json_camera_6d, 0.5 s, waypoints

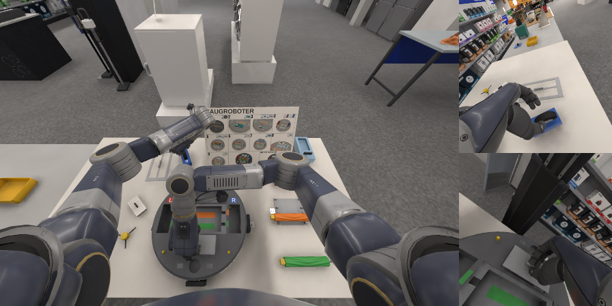R -106 284 479, 0 61 79, -1 79 -61, 1, tips 15 39 124, 23 55 125, 6 55 125, -10 43 56, -22 42 51. L -227 -22 736, -10 40 91, 92 -30 24, 32, tips 15 -23 125, 24 -70 125, 7 -70 125, -10 -40 66, -22 -39 60. Base. Head 0 52. Camera 666, 0 -61 -79
{"right": {"position": [-0.106, 0.284, 0.479], "rotation": [1.000, 0.007, -0.002, -0.007, 0.791, -0.612], "gripper": 0.001, "thumb": [0.015, 0.039, 0.124], "index": [0.023, 0.055, 0.125], "middle": [0.006, 0.055, 0.125], "ring": [-0.010, 0.043, 0.056], "little": [-0.022, 0.042, 0.051]}, "left": {"position": [-0.227, -0.022, 0.736], "rotation": [-0.367, -0.866, 0.340, 0.924, -0.298, 0.238], "gripper": 0.032, "thumb": [0.015, -0.023, 0.125], "index": [0.024, -0.070, 0.125], "middle": [0.007, -0.070, 0.125], "ring": [-0.010, -0.040, 0.066], "little": [-0.022, -0.039, 0.060]}, "base": [0.000, 0.000, 0.000], "head": [0.002, 0.907]}

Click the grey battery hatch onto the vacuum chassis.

{"right": {"position": [-0.106, 0.292, 0.488], "rotation": [1.000, 0.020, -0.001, -0.016, 0.793, -0.609], "gripper": 0.001, "thumb": [0.016, 0.057, 0.117], "index": [0.021, 0.046, 0.121], "middle": [0.005, 0.046, 0.120], "ring": [-0.011, 0.042, 0.056], "little": [-0.021, 0.042, 0.051]}, "left": {"position": [-0.227, -0.022, 0.736], "rotation": [-0.367, -0.866, 0.340, 0.924, -0.298, 0.239], "gripper": 0.032, "thumb": [0.015, -0.023, 0.125], "index": [0.024, -0.070, 0.125], "middle": [0.007, -0.070, 0.125], "ring": [-0.010, -0.040, 0.066], "little": [-0.021, -0.039, 0.059]}, "base": [0.000, 0.000, 0.000], "head": [0.001, 0.907]}
